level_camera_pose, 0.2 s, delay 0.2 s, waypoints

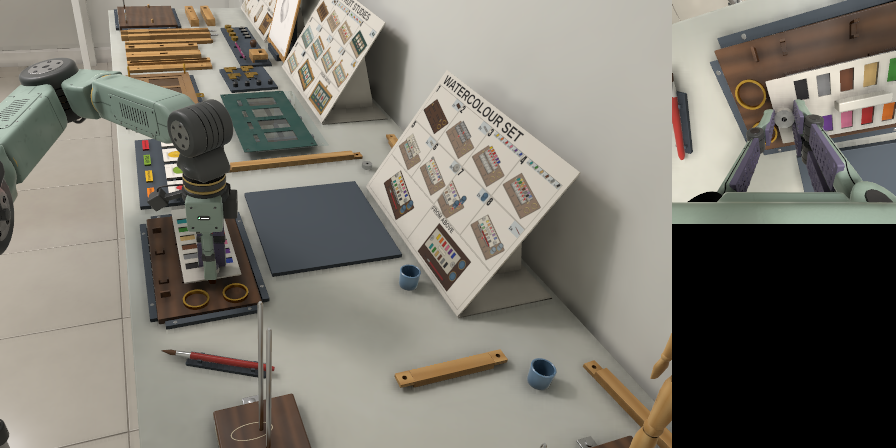R -164 613 732, 1 100 0, -10 0 100, 23. Base. Camera 667, 4 58 81, 100 -7 0
R459653433501600500490500600023 B500500500

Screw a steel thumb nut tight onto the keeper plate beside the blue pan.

R459653433500600501541499591014 B499500500
